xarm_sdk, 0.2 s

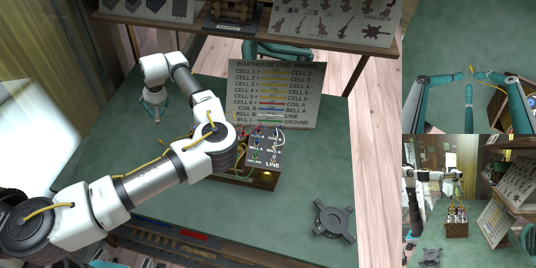R 588 -217 196, 17 18 -97, -12 -97 -20, 22, tips 0 -17 199, 15 8 199, -15 9 199. Base. Camera -84 -555 992, 60 14 -78, 19 -98 -3
arm.set_servo_cartesian([588.1, -217.2, 196.2, -168.2, -8.2, -9.0])
arm.set_gripper_position(106)
arm.move_thumb(0.0, -17.3, 199.4)
arm.move_index(14.9, 8.5, 199.4)
arm.move_middle(-15.2, 8.8, 199.4)
base.move(0.0, 0.0, 0.0)

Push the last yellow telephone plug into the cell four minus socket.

arm.set_servo_cartesian([591.2, -213.2, 134.0, -162.0, -3.2, -34.4])
arm.set_gripper_position(109)
arm.move_index(14.8, 8.5, 199.5)
arm.move_middle(-15.3, 8.9, 199.4)
base.move(-0.1, 0.0, 0.0)
